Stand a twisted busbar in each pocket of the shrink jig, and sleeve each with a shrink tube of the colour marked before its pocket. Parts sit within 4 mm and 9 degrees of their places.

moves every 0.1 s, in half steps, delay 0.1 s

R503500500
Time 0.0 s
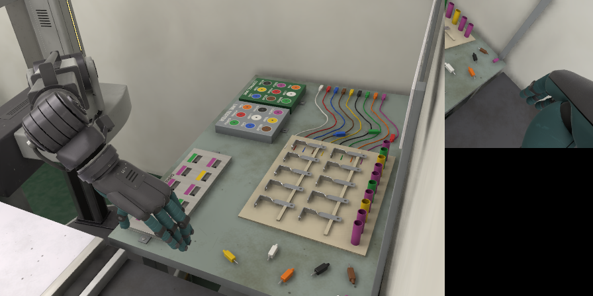C535 R464624371500600500596500472093t515490622i521603619m504605623r487605619l472601598e426581397

R503494500
R501482501e500482500
R501466501e500466500
R501454499e499454499
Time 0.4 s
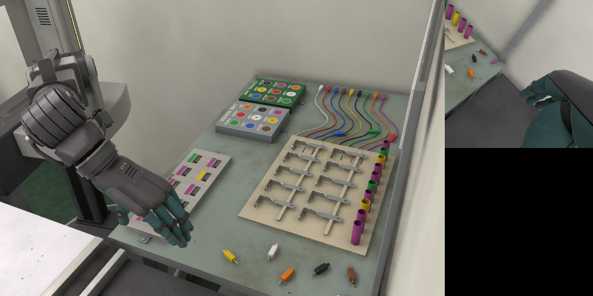C535 R464620371501600500596499472093t515490622i521603619m504605623r487605619l472601598e426576397

R501448499e499448499
R503446500e500446500
R503452500e500452500
R503458500e500458500
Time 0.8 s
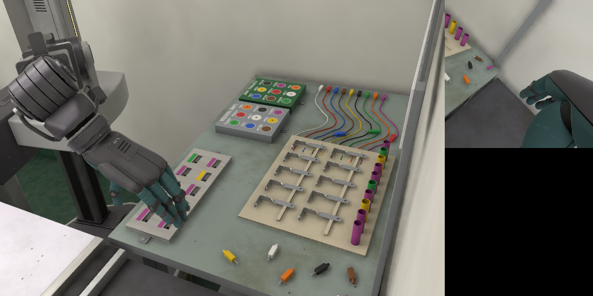C535 R464607371501600500596500472093t515490622i521603619m504605623r487605619l472601598e426565397

R501464501e500462500
R501474501e499472501
R503488500
hold
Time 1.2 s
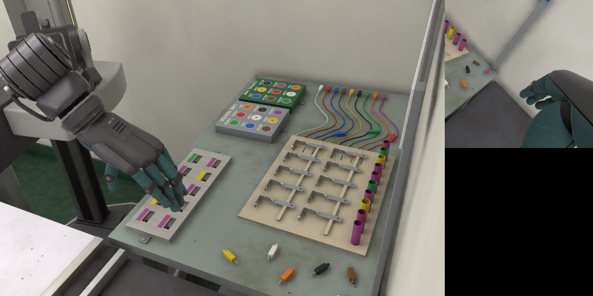C535 R464603371501600500596499472093t515490622i521603619m504605623r487605619l472601598e426559397

hold
hold
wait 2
Ri499500500m500493501r500498501
Ri497500500m500469498r500479503l501492504
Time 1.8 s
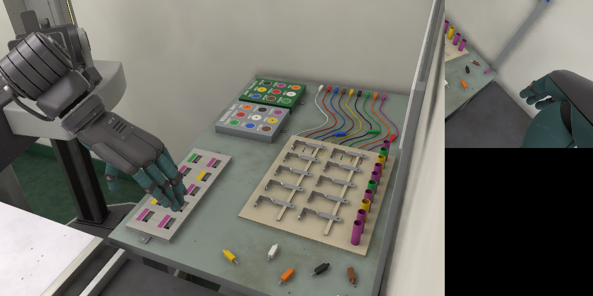C535 R464603371501600500596500472093t515490622i521603619m504600624r487604620l472601599e426560397

Ri495500500m501450485r500454495l502470507
Rm502447472r503437471l507443493
Rm502465472r504452462l509443472
Ri499500500m501484482r503474465l507465470
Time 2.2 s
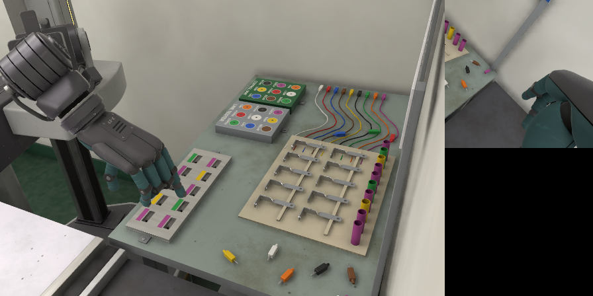C535 R464603371501600500596500472068t515490622i516603619m505544599r490540597l478545594e426560397

Rm501494492l504487478
Rm500496493l502498493
R507502505499502501500t500502500i500498501r500499497l502499495
R520512522496508504500t500506500i499495501m500499496
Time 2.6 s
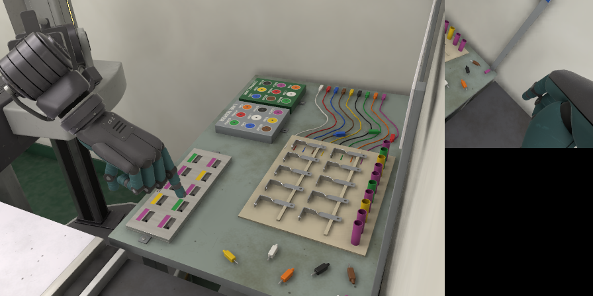C535 R464603371500600500596500472064t515491622i516603619m506536588r491531579l481533573e427560398

R539524543494516508500t500509500i499493502
R555532560493524510500t500510500i500491502
R562536568491528511500t500509499i500492502
R566538572490530512500t500510492i500492497
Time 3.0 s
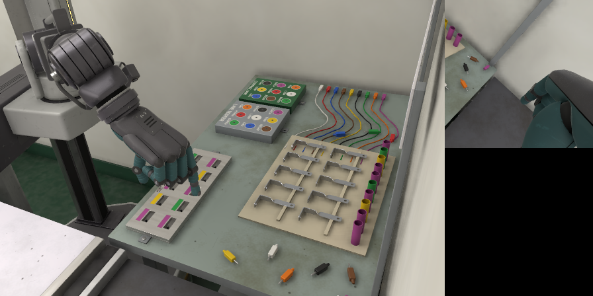C535 R474610383493600495590504456048t515502622i515593621m506536587r491531579l481532571e439565415

R568540571490530512500t500511487i500491491
R568540571490530512500t500509487i500490486
R565538571490528512500t501509491i501490487
R565538571490528512500t501509494i501490492
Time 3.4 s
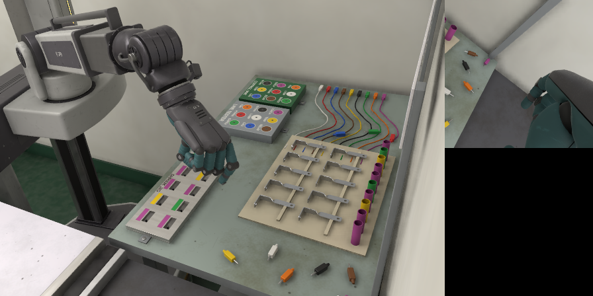C535 R488618399482598490577508437028t516515608i515580609m506536587r491531579l481532571e456572436

R565538571490530512500t502510496i502490496
R566540569490530512500t501510498i501491499
R566540569490530512500t501510499i501495500
R566540569492530512500t500503500i500495500
